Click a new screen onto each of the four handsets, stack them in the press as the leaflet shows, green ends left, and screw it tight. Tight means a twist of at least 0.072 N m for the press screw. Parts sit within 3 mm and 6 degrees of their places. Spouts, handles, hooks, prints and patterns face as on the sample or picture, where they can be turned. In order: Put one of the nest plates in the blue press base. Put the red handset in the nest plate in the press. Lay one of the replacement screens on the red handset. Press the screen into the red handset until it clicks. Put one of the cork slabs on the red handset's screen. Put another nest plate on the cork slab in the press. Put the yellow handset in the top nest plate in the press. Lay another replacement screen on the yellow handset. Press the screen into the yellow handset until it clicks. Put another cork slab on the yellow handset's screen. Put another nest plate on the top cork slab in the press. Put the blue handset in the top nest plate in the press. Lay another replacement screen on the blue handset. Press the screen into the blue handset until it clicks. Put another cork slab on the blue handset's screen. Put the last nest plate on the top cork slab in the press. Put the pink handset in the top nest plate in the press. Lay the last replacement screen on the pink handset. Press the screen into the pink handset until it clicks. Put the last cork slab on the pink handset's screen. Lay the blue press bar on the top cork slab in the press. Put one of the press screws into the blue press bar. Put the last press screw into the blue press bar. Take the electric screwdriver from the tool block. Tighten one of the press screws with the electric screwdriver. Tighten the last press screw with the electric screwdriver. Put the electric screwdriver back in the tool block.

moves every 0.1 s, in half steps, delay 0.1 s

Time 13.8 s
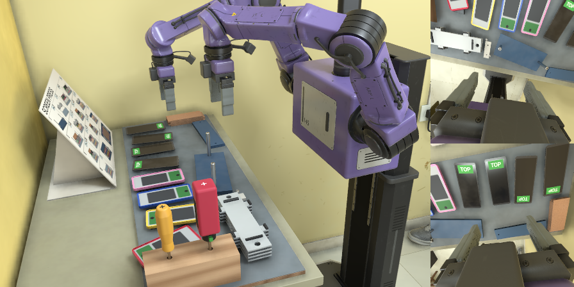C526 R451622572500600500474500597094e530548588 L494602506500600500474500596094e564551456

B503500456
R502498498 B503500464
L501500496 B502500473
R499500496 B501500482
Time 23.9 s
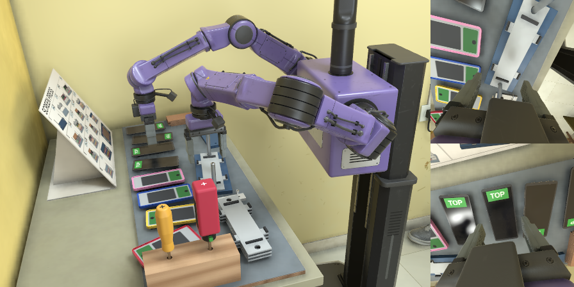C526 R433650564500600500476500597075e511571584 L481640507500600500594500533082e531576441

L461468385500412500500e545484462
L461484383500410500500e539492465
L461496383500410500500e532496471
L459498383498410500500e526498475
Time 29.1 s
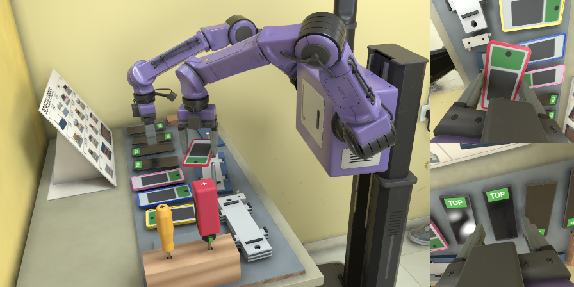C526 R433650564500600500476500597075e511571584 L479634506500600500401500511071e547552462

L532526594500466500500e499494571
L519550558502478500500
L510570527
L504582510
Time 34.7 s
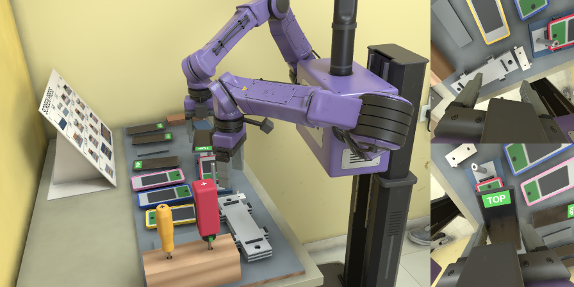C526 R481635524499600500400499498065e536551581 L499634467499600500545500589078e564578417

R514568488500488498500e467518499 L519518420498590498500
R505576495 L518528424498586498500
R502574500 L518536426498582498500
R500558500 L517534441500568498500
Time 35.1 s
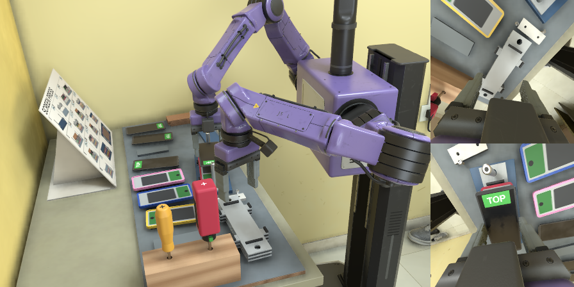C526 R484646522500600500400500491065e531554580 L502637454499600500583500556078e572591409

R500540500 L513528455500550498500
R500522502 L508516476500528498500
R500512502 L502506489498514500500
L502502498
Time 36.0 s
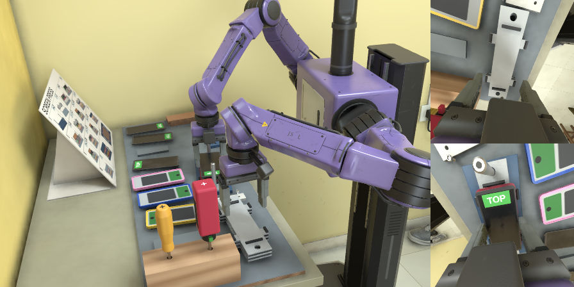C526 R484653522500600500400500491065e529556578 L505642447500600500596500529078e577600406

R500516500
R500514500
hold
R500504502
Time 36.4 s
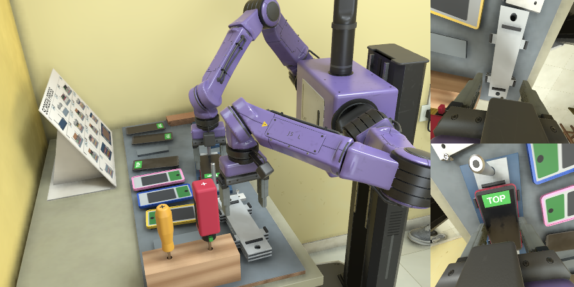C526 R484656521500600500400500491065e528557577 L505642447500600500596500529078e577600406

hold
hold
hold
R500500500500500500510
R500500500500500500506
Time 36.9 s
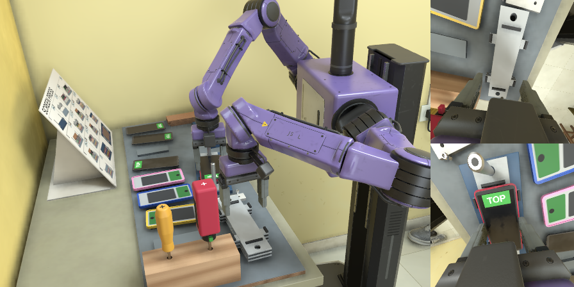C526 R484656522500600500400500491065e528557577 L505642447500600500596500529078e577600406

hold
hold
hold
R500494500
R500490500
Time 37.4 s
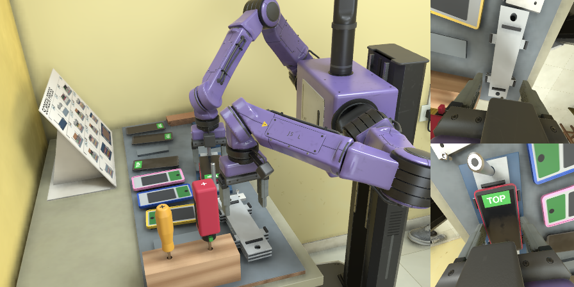C526 R484656522500600500400500491071e528557577 L505642447500600500596500529078e577600406

R500490500
hold
hold
hold
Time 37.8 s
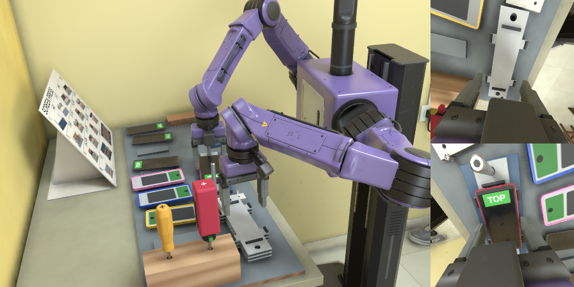C526 R484655522500600500400500491071e528556578 L505642447500600500596500529078e577600406

R500498500500500500465
hold
hold
hold
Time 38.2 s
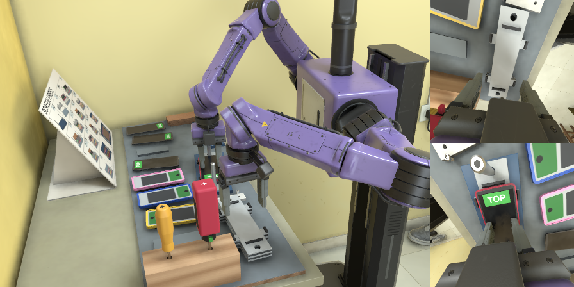C526 R484655521500600500400500491036e528556578 L505642447500600500596500529078e577600406

R500502500
R500506500
R500510500
R500518502
R500522502
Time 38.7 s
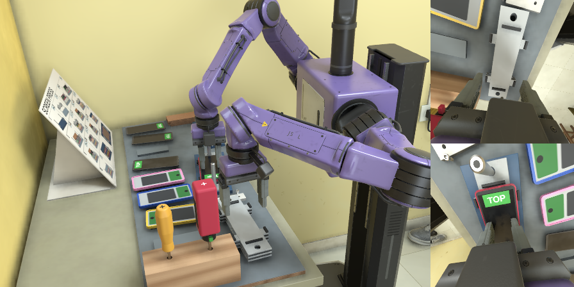C526 R484655521500600500400500491036e528557578 L505642447500600500596500529078e577600406

R500526502
R500530502 L498500500
R500532502
R500528502
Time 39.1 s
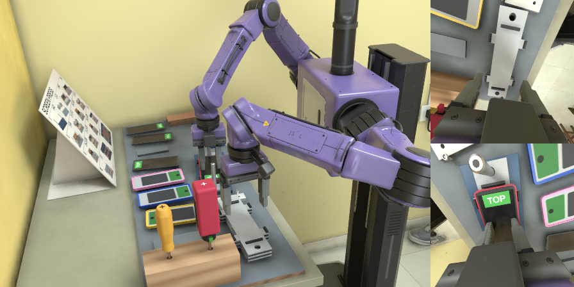C526 R484656521500600500400499491036e528557577 L505641447499600500596501529078e577600406

R500510502
R500490502
R500484502
hold
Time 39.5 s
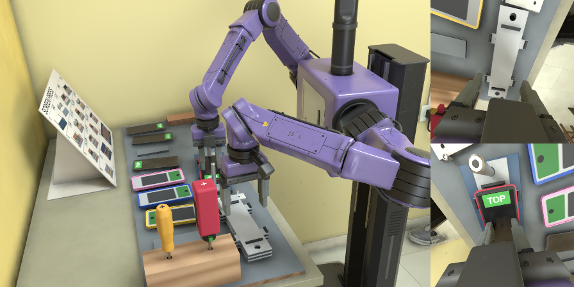C526 R484656521500600500400500491036e528557577 L505642447500600500596500529078e577600406

hold
hold
hold
R500500500
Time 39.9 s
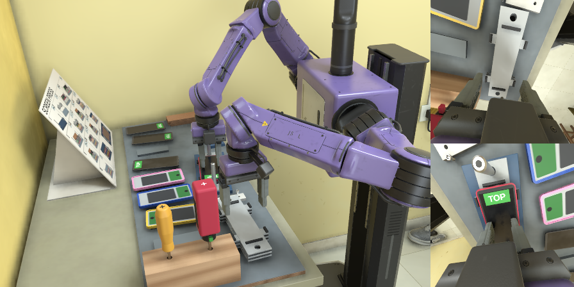C526 R484654522500600500400500491036e529556578 L505641447500600500596500529078e577600406

R499492506500500500530
R498476514500504502500
R492446538500514502500
R483414572500528500500
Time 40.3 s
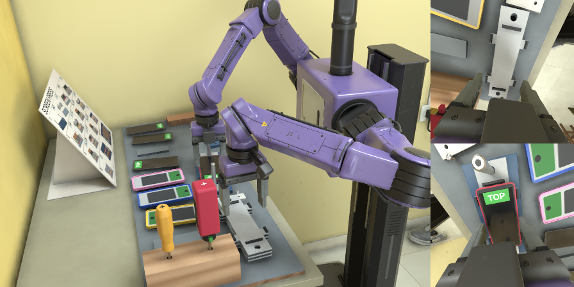C526 R484653522500600500400500491066e529556579 L505642447500600500596500529078e577600406

R473402606500542500500
R467412635500550498500
R464440650500556498500
R463468656500560498500
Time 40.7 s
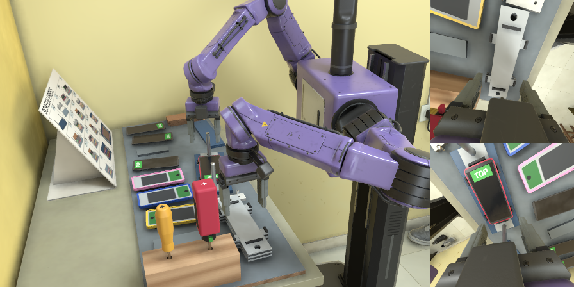C526 R479638537499600500401499511066e536549590 L505642447500600500596500529078e577600406

R463488658500562500500
R463498658502562500500
R463500658502560500500
R461502660502560500500
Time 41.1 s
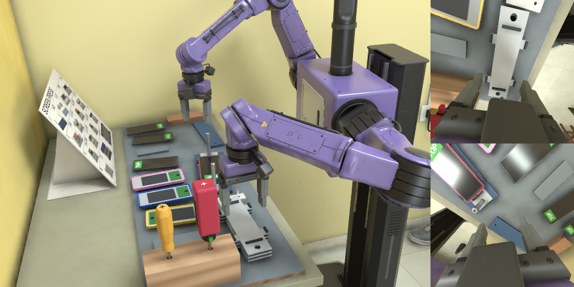C526 R473634563500600499410500544066e540546601 L505642447500600500596500529078e577600406

R461502660502560500500
R461502660502562500500
R461504660502562500500
R461508660502562500500
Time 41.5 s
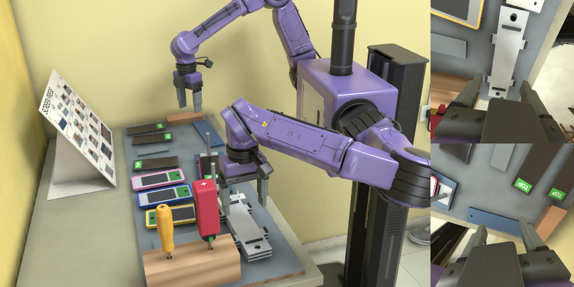C526 R466634589500600499431500572066e541547609 L505642447500600500596500529078e577600406

R462526654502558500500
R465554644502554500500
R472568616502544500500
R481566582502532500500
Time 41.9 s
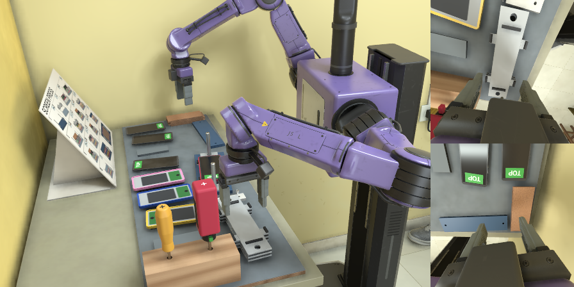C526 R459638614500600499459501591066e536550614 L505642447500600500596500529078e577600406

R489548546502518502500
R495526521
hold
hold
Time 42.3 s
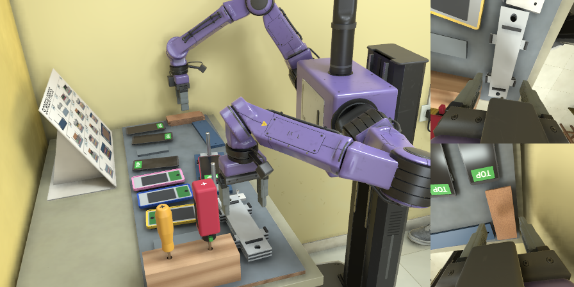C526 R456647624500600500472500596066e531554617 L505642447500600500596500529078e577600406

hold
R500520502
R500538502
R500550502500502500500
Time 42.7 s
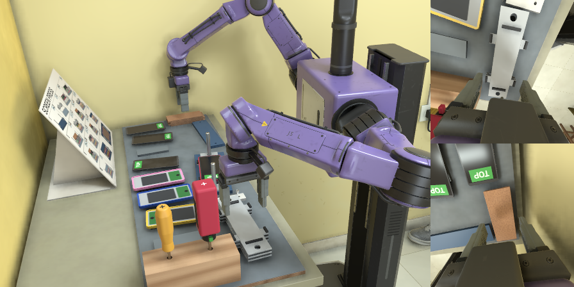C526 R456649625500600500472500596066e530554617 L505642447500600500596500529078e577600406

R500548500
R500538500
R500526500500500500500
R500514500
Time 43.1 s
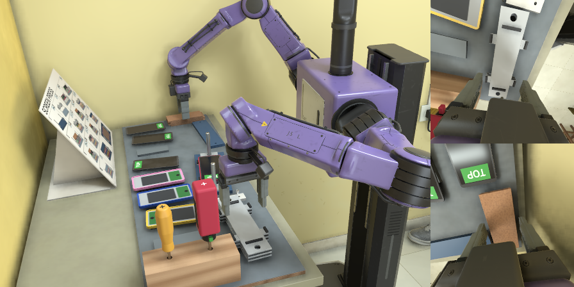C526 R456656625500600500473500596066e527556617 L505642447500600500596500529078e577600406

hold
hold
hold
R502500500500500500486
hold
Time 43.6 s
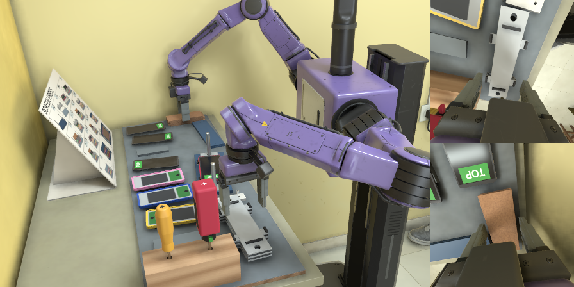C526 R456657625500600500473500596066e526557618 L505642447500600500596500529078e577600406

R500500500
hold
R500498500
R502484498500498500496
R503462491500496500500
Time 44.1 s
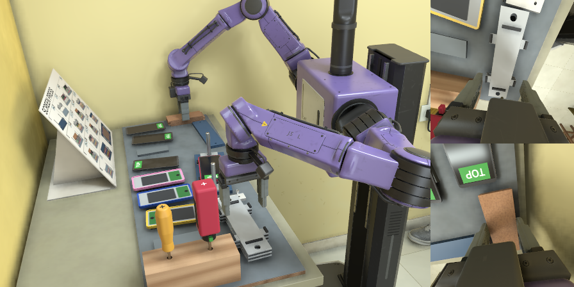C526 R456657625500600500473500596055e526557618 L505642447500600500596500529078e577600406

R507426468500488500500
R514396439500478500500
R524388401500462500500
R534402371500450500500
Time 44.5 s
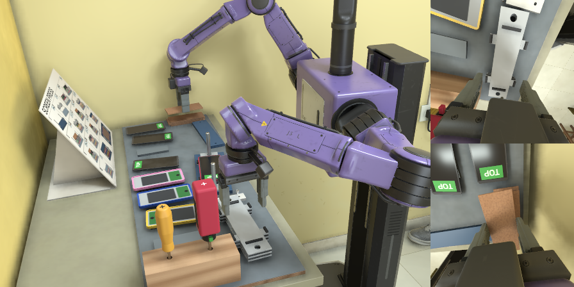C526 R457645619499600500465500594055e531553616 L505642447500600500596500529078e577600406

R539434352500444498500
R540466346500440498500
R539488344500440498500
R539498344500440498500
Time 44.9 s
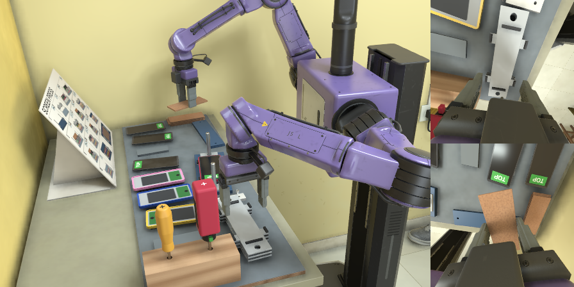C526 R464634595499600501437499578055e540547609 L505642447500600500596500529078e577600406

R541500341498440498500
R541500341498438500500
R541500341498438500500
R541502341498438500500
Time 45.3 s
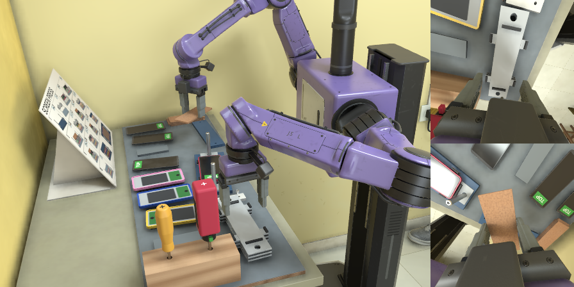C526 R471634569500600501414499552055e541546603 L505642447500600500596500529078e577600406

R541502339498440498500
R541502339498440498500
R539500344498440498500
R539504352498442500500
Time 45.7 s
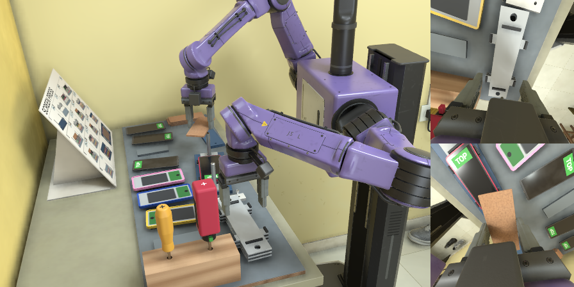C526 R478634543500600501402500520055e539547594 L505642447500600500596500529078e577600406

R533520377498452500500
R525542407498464500500
R515572443
R508592472498490498500
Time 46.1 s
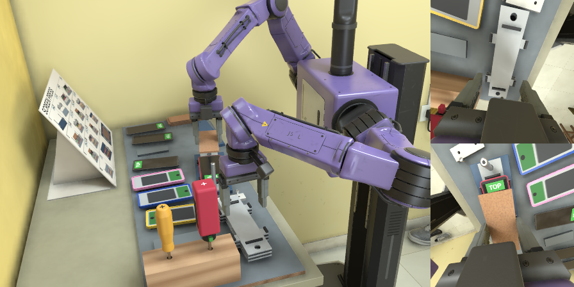C526 R484638524500600501400500493055e535551584 L505642447500600500596500529078e577600406

R503590491
R500570498
R500540500
hold
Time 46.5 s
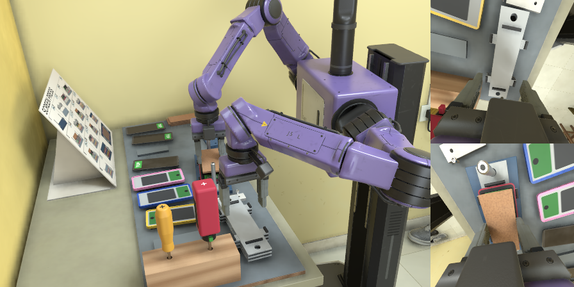C526 R484652521500600500400500491055e530555579 L505642447500600500596500529078e577600406

hold
hold
hold
R500506500 L500514500
R500512500 L500530500
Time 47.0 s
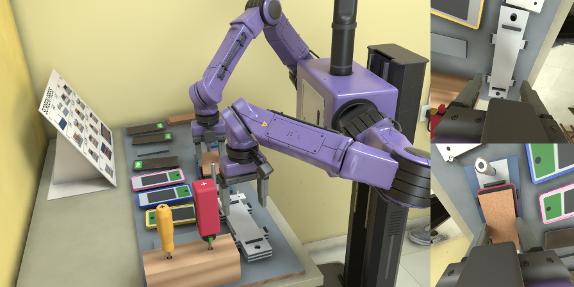C526 R484653521500600500400500491055e529556578 L505642447500600500596500529078e577600406

R500516500 L502548500
R500516500 L500558500
R500510500500500502500 L500556500
L500544500
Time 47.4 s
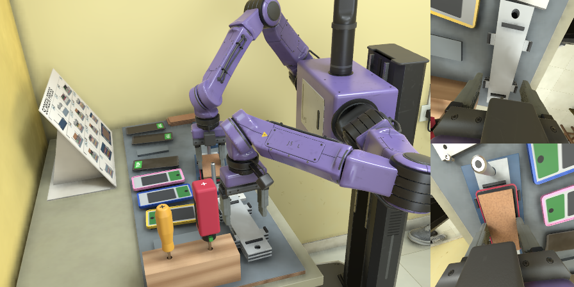C526 R484655521500600500400500491055e529556578 L505650447500600500596500529078e577603405

L500532500
L502522502
L500514502
hold
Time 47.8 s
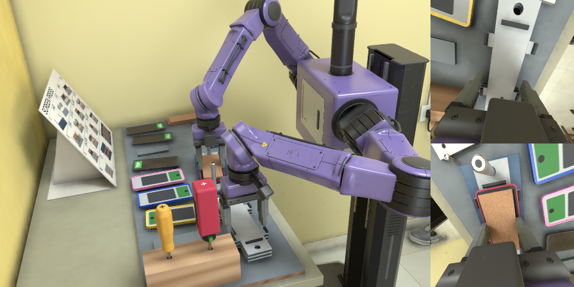C526 R484656521499600500400499491055e529556577 L505655447500600500596500529078e577605405

hold
hold
R500500502500500500521 L500500500500500500474
hold
hold
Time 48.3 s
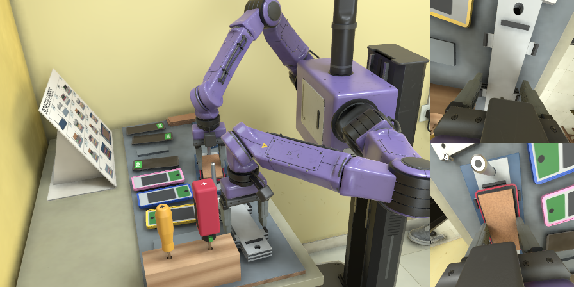C526 R484656521499600500400499491057e529556577 L505656447500600500596500529078e577605405

R500500500
hold
hold
hold
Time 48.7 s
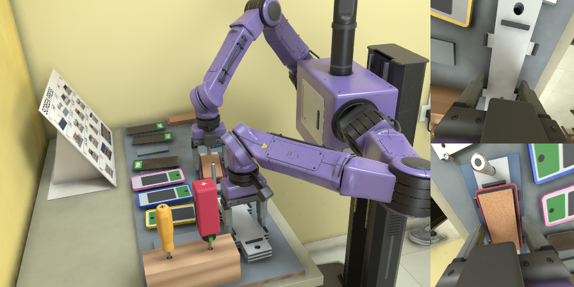C526 R484656522500600500400500491076e529556577 L505656447500600500596500529057e577605405

hold
R500498500 L500496500500500500494
R500484500 L500486500
R498462502500498500500 L500468502
R490428514500490500500 L497438509
R479400530500480500500 L496412523
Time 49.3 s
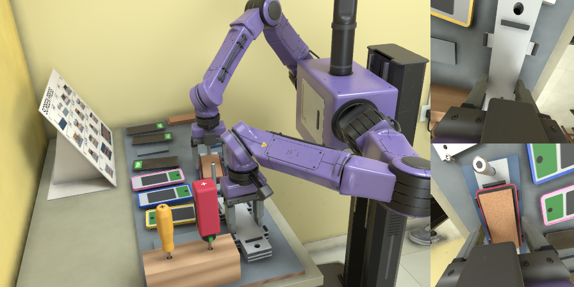C526 R484654521500600500400500491076e529556578 L505654447500600500596500529056e577604405

R455396558500460500500 L488402549500504500500
R433414586500440500500 L480408578500506500500e448414531
R412446609500424500500 L471434606500510498500e430406544
R402476623502416500500 L464460625500510500500e418410556
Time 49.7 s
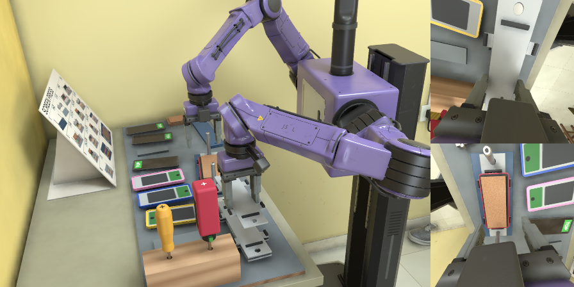C526 R478637529499600500404499471076e529553589 L503639453500600500596500528056e573594408

R399494626502412500500 L463482636500512500500e411420565
R399500626502410500500 L464494640502512500500
R399502626500410500500 L464498640502512500500
R399502628500412500500 L462500640502512502500
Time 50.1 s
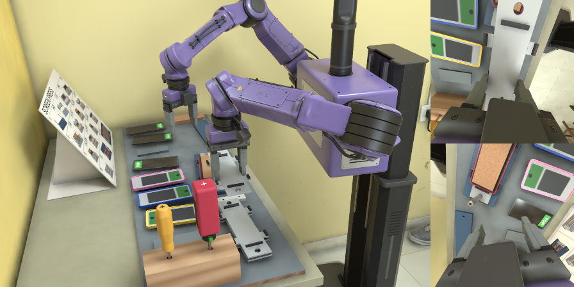C526 R461634549500600500430500429076e520559605 L497634474501600499598500522056e558580418

R399512628500412500500 L462500642502512502500e412462591
R401526626500412502500 L462502640502512502500
R405554617500416502500 L465502633502512502500
R416578605500424502500 L469506619502510502500
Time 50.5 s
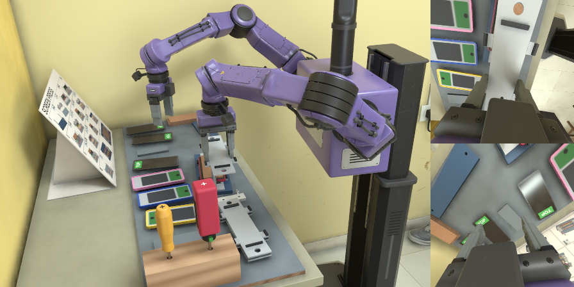C526 R443636570501600499474500403076e512570617 L490634497500600499599500515056e543571433

R436580579500444502500 L475512593502508502500
R460564551500462502500 L482518564502506500500
R480538524 L491516534e476510524
hold
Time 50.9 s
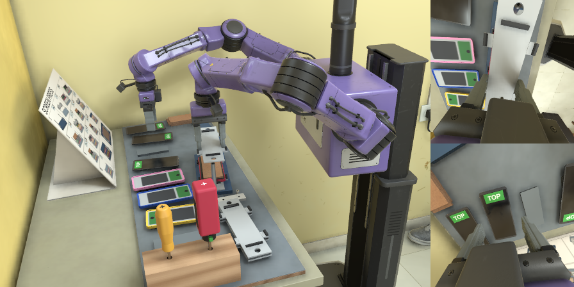C526 R431648585501600499510499401076e506582621 L485636515500600499599500510056e533569447

hold
L500500500
hold
hold
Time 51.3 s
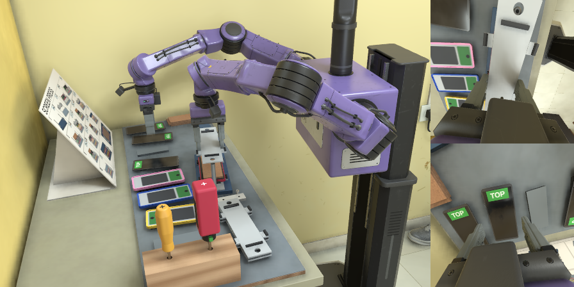C526 R430650586500600500514500401076e505583621 L485637516500600500600500509056e531571448

L500506498500500502500
L502514498
L502528498
L500540500
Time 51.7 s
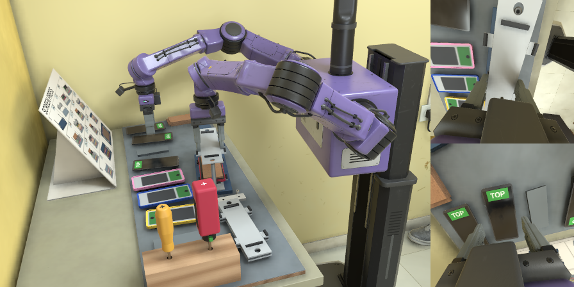C526 R430650586500600500514500401076e505583621 L484638516500600500600500509056e531571448

L500554500
L500562500
L500560498e483528497
L500552500
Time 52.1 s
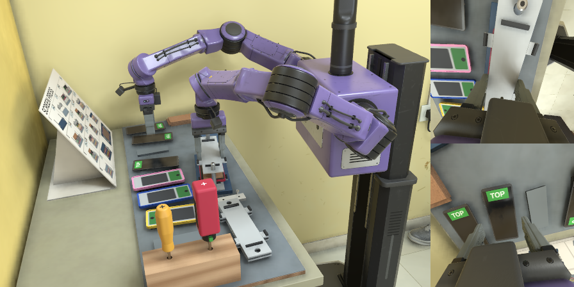C526 R430650586500600500514500401076e505583621 L484646516500600500600500509056e529573448

L500538500
L500526500
hold
hold
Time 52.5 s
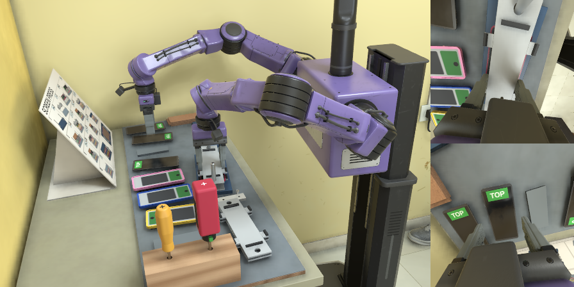C526 R430650586500600500514500401076e505584621 L484654516500600500600500510056e527577447

hold
L500500500500500500526
hold
hold
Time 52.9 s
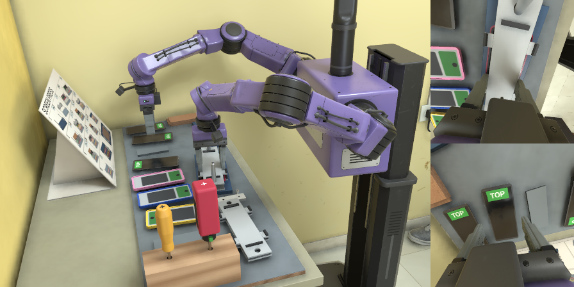C526 R430650586500600500514500401076e505584621 L484654516500600500600500510068e527577447

hold
hold
L502490500
L500476498
L497450492500494500500
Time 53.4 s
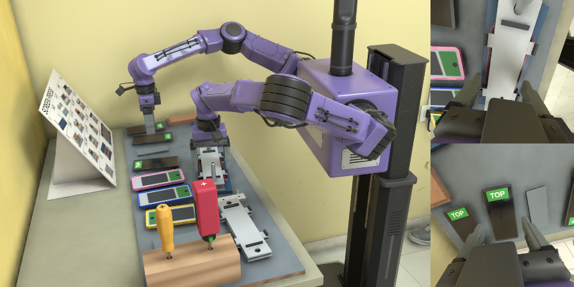C526 R430650586500600500514500401076e505584621 L484654516500600500600500510082e527577447

L491428483500484500500
L484416464500464500500e534466484
L475414443500446500500
L463432425500428500500
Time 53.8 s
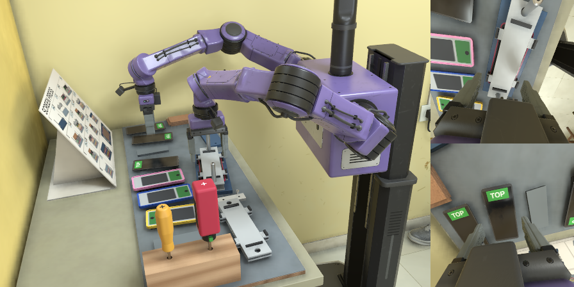C526 R430650586500600500514500401076e505584621 L483642513500600500598500522082e531572447

L458454416500418500500
L455476410500412500500e529484479
L455490410500410500500e523490482
L455500408500410500500e518494485
